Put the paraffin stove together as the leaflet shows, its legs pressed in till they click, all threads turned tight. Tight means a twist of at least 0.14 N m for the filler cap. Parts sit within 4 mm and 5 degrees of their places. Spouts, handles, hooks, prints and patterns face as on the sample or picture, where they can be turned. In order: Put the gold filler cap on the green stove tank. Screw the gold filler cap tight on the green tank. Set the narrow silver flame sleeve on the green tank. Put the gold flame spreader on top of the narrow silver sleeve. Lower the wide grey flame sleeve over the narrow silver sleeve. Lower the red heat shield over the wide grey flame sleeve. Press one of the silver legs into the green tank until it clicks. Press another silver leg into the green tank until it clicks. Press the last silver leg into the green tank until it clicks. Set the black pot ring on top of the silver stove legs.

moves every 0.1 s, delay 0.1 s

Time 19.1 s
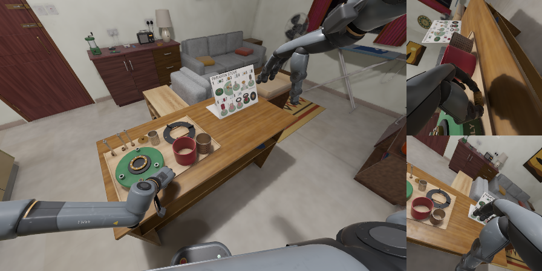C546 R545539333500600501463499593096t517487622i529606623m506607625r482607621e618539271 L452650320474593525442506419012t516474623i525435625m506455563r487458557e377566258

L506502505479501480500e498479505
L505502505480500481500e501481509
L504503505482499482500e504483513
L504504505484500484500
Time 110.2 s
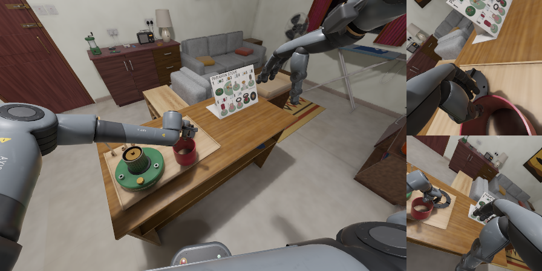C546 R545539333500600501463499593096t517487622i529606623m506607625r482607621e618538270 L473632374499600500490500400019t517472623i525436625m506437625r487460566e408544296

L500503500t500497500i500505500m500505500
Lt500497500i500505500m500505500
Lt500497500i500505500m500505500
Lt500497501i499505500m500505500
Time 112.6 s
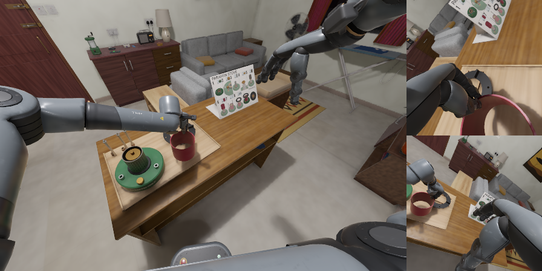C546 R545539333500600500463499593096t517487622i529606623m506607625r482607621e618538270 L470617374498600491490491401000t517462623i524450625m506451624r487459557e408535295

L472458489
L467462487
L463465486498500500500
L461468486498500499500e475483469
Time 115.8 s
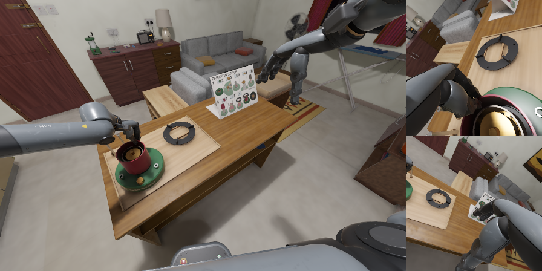C546 R545539333500600501463499593096t517487622i529606623m506607625r482607621e618538270 L417616354501599488490488401000t517462623i524450625m506451624r486457556e378528261

L500501499
L500503499500500500500
L500504499
L500504500
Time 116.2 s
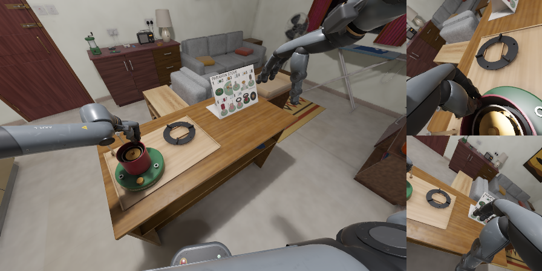C546 R545539333500600501463499593096t517487622i529606623m506607625r482607621e618538270 L417617353501599488490488401000t517462623i524450625m506451624r486457556e378528261

L500505500
L500505500
L500504500
L500504500
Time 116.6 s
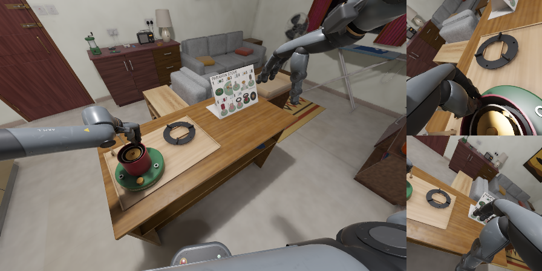C546 R545539333500600501463499593096t517487622i529606623m506607625r482607621e618538270 L417620353501599488490488401000t517462623i524450625m506451624r486457556e378529262

L500503499
L500499500
L500499500
hold
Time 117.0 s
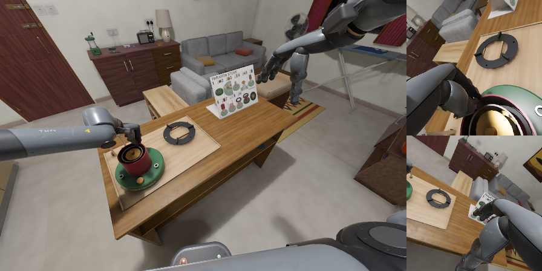C546 R545539333500600501463499593096t517487622i529606623m506607625r482607621e618538270 L417620354501599488490488401000t517462623i524450625m506451624r486457556e378530262

hold
hold
hold
L500499499t506468484i498519490m500513492
L500499500500500500500t503484495i499509497m500506497
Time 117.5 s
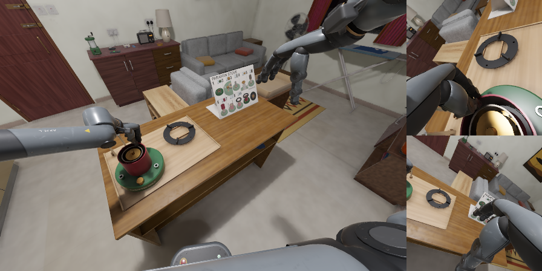C546 R545539333500600501463499593096t517487622i529606623m506607625r482607621e618538270 L417620353501599488490488401000t517462623i524450625m506451624r486457556e378530262

Lt500501500i500499500m500499500
L501497501i500499500
L501491501t500501500i500495501m500498500
L498485500t500501499i500496500m500498500
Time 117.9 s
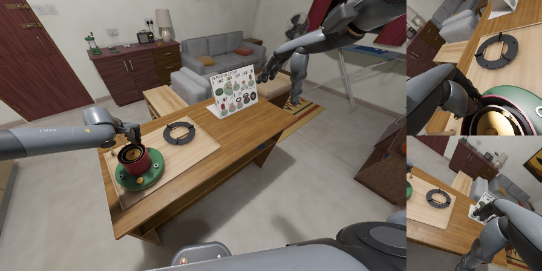C546 R545539333500600501463499593096t517487622i529606623m506607625r482607621e618538270 L417620354501599488490488401000t517465624i524449625m506450624r486457556e378529262

L487479501501497500500t500502499i501494500m500496500
L475478503502493500500t500508499i501489499m500488500r500502504
L463483505503490500500t500513500i502483499m500483500r500501505
L454490506503488501500t500516500i502481500m500480500r500503507
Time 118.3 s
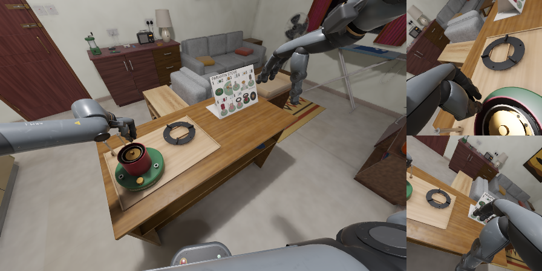C546 R545539333500600501463499593096t517487622i529606623m506607625r482607621e618538270 L411612355501599490495490401006t517468623i524446625m506445624r486457557e376527258

L452496507503487501500i501484501r500502507
L452500507504486501500t500505500i501491500r500501505e498500494
L452504507504487502500r500500503
L453507507503487502500
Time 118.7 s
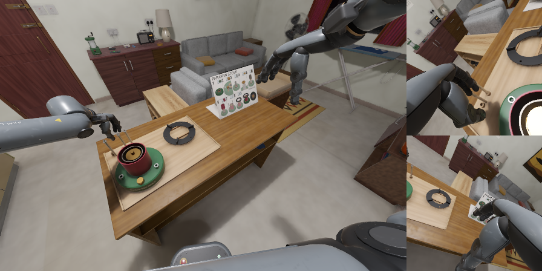C546 R545539333500600501463499593096t517487622i529606623m506607625r482607621e618538270 L391609357502600495515495401040t517482623i526426625m506426624r487460565e375527253

L458512505502488502500r500500501
L467515505503491502500
L481516503502495501500
L493515501
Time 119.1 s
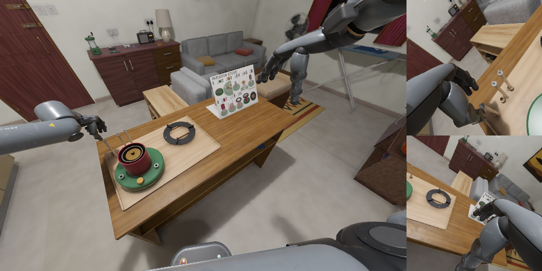C546 R545539333500600501463499593096t517487622i529606623m506607625r482607621e618538270 L372614360499600499532500405040t517482623i526425624m506425624r487460566e374530254

L499508500
L500502500
hold
hold
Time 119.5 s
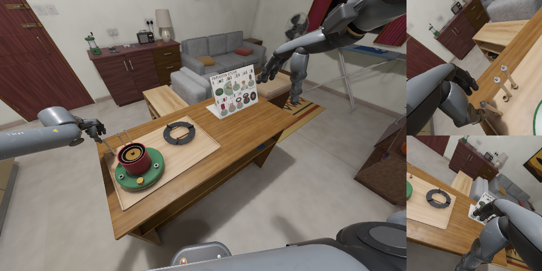C546 R545539333500600501463499593096t517487622i529606623m506607625r482607621e618538270 L370618360499600500533500406040t517482623i526425624m506425624r487460567e374532255

L500505499t500498500i500502500m500502500
L500511499t500495500i500504500m500504500
L500516500
L501518500500499500500i500504500m500504500
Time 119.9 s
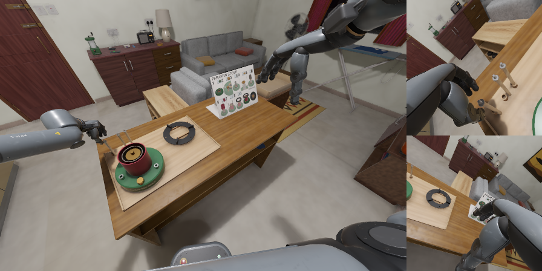C546 R545539333500600501463499593096t517487622i529606623m506607625r482607621e618538270 L370621360499600500533500406035t517479623i526427624m506428624r487460567e374533256

L500518499t500497500i500504500m500504500
L500516500t500497500i500504500m500504500
L500512500i500504500m500504500
L500508500t500497500i500504500m500504500
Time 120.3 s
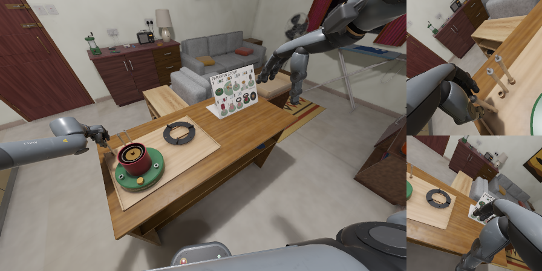C546 R545539333500600501463499593096t517487622i529606623m506607625r482607621e618538270 L370629360499600500534500406027t517475623i525432624m506432624r487460567e374537258

Lt500497500i500504500m500504500
Lt500497500i500504500m500504500
Lt500497500i500504500m500504500
Lt500496500i500504500m500504500
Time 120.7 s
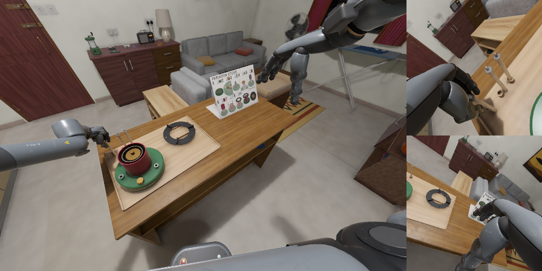C546 R545539333500600501463499593096t517487622i529606623m506607625r482607621e618538270 L370630360499600500534500406019t517472623i525437624m506437624r487460567e375538258

Li500504500m500504500
Lt500496500i500504500m500504500
Lt500496500i500504500m500504500
Lt500496500i500504500m500504500
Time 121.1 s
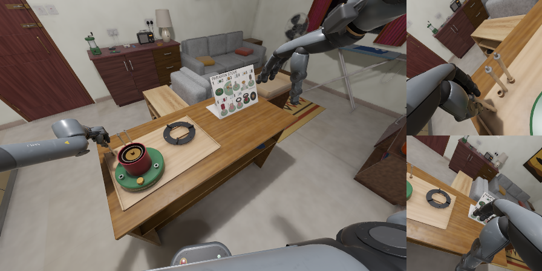C546 R545539333500600501463499593096t517487622i529606623m506607625r482607621e618538270 L370630360499600500534500406010t517468623i525441624m506442624r487460567e375538258

Lt500496500i500505500m500504500
Lt500496500i500505500m500504500
Lt500499500i500501500m500499500
Lt501492497i500503498m500502498r500500499
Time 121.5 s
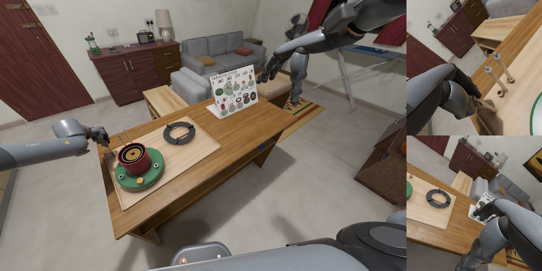C546 R545539333500600501463499593096t517487622i529606623m506607625r482607621e618538270 L370630360499600500534500406004t517466624i524445625m506446625r487460567e374538258

L500501500t502483494i499507496m500506496r500500497
Lt503477491i499511495m500510495
L500499500i499512495m500510495r500500497
L500493500m500510495r500500497
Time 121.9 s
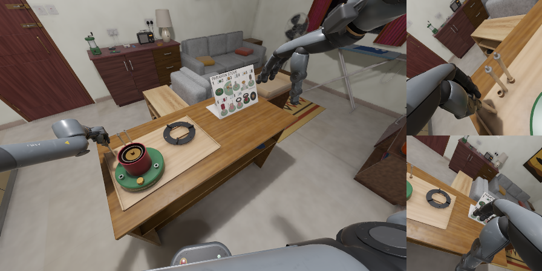C546 R545539333500600501463499593096t517487622i529606623m506607625r482607621e618538270 L370630360499600500534500406000t517462623i524445624m506446623r487460564e375538258

L501485499r500500497e500489496
L505476494500497500500t501486495i499509497m500507497r500500497
L509471488500492500500r500500497
L516472479500486500500t502485494m500508496
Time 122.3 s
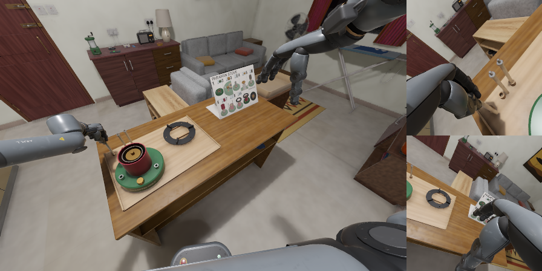C546 R545539333500600500463499593096t517487622i529606623m506607625r482607621e618538270 L372623358499600500537500407000t517462623i524445624m506446624r487460560e374534256

L522475471500481500500t502482493i499511495m500510495r500499497
L525478466500478500500t503480492i499512495m500511495
L527481465500476500500t503479491
L528484465500476500500m500511494r500499499
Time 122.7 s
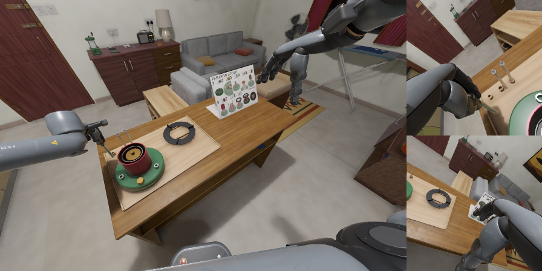C546 R545539333500600501463499593096t517487622i529606623m506607625r482607621e618538270 L381612346499600501563501422000t517462623i524446624m506446624r487459557e372530246

L528487464499475500500i499512495
L528490463499475499500
L528493463499476500500e502495504
L525498467499478500500e503496509
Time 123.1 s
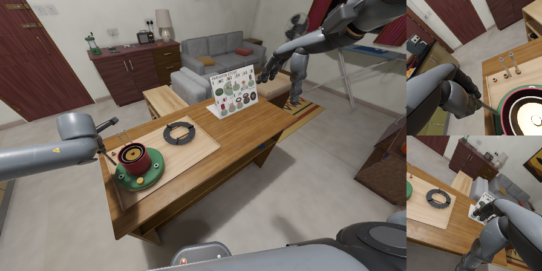C546 R545539333500600501463499593096t517487622i529606623m506607625r482607621e618538270 L394606330499600501587501451000t517462623i524445624m506447624r487458557e372528242

L521504473499481500500
L513509483499488500500
L506512492499495500500
L502508497499498500500t502482493i499511496m500509496r500499500
